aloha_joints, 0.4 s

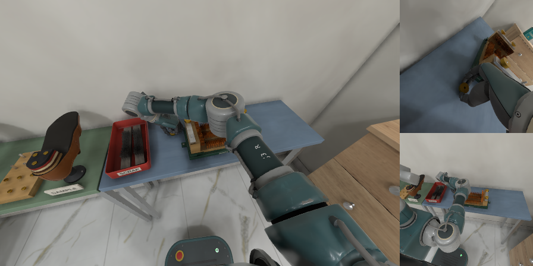R joints 88 -7 -100 60 72 -111 143, 578 76 816, 0 0 -100, 20 -98 0, 25, tips 15 27 124, 24 67 126, 6 67 125, -10 40 66, -21 39 59. Torso joints 578. Base. Camera 132 -9 1297, 66 -7 -75, -11 -99 0
[1.538, -0.116, -1.747, 1.046, 1.252, -1.934, 2.496, 0.26, 0.015, 0.027, 0.124, 0.024, 0.067, 0.126, 0.006, 0.067, 0.125, -0.010, 0.040, 0.066, -0.021, 0.039, 0.059, 0.578, 0.000, 0.000, 0.000]

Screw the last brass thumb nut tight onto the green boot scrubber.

[1.538, -0.121, -1.747, 1.037, 1.251, -1.933, 2.491, 0.08, 0.016, 0.040, 0.121, 0.022, 0.059, 0.123, 0.006, 0.061, 0.123, -0.010, 0.040, 0.062, -0.020, 0.040, 0.056, 0.578, 0.000, 0.000, 0.000]
